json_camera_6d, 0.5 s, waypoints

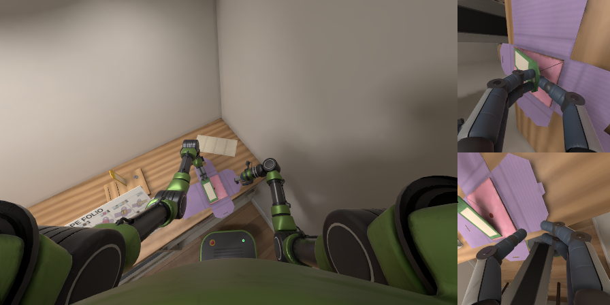R 73 178 915, -33 49 81, 94 6 35, 22, tips 0 -20 146, 12 19 147, -12 19 147. L -154 158 951, 33 91 26, -32 -15 93, 1, tips 0 12 146, 12 -6 146, -12 -6 146. Base. Camera 1776, 0 -53 -85
{"right": {"position": [0.073, 0.178, 0.915], "rotation": [-0.123, -0.871, 0.476, 0.936, 0.058, 0.348], "gripper": 0.022, "thumb": [0.000, -0.020, 0.146], "index": [0.012, 0.019, 0.147], "middle": [-0.012, 0.019, 0.147]}, "left": {"position": [-0.154, 0.158, 0.951], "rotation": [-0.888, 0.388, -0.246, -0.324, -0.149, 0.934], "gripper": 0.001, "thumb": [0.000, 0.012, 0.146], "index": [0.012, -0.006, 0.146], "middle": [-0.012, -0.006, 0.146]}, "base": [0.000, 0.000, 0.000]}

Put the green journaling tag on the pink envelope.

{"right": {"position": [0.073, 0.178, 0.914], "rotation": [-0.123, -0.871, 0.476, 0.936, 0.057, 0.348], "gripper": 0.023, "thumb": [0.000, -0.020, 0.146], "index": [0.012, 0.020, 0.147], "middle": [-0.012, 0.020, 0.147]}, "left": {"position": [-0.158, 0.170, 0.981], "rotation": [-0.888, 0.387, -0.247, -0.352, -0.229, 0.908], "gripper": 0.000, "thumb": [0.000, 0.007, 0.144], "index": [0.012, -0.002, 0.145], "middle": [-0.012, -0.002, 0.145]}, "base": [0.000, 0.000, 0.000]}
